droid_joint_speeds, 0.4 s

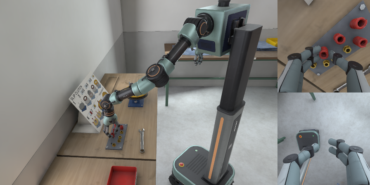R joints -8 27 121 29 -109 104, 363 -321 1040, 0 0 -100, 0 -100 0, 22, tips 0 -20 145, 12 19 146, -12 19 147. L joints -1 52 44 62 -64 48, 294 688 895, -1 0 -100, -4 -100 0, 16, tips 0 19 146, 12 -14 147, -12 -13 147. Torso joints 931. Base. Camera -502 1142 1699, 66 -56 -50, -67 -74 -4

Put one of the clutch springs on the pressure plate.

[0.01, -0.01, -0.01, -0.01, 0.00, -0.01, 0.83, 0.000, 0.000, 0.000, 0.000, 0.000, 0.000, 0.000, 0.000, 0.000, -0.43, 0.31, 0.92, 0.16, -0.17, 0.73, 1.00, 0.000, -0.013, -0.005, 0.000, 0.011, -0.004, 0.000, 0.012, -0.005, 0.000, 0.000, 0.000, 0.000]
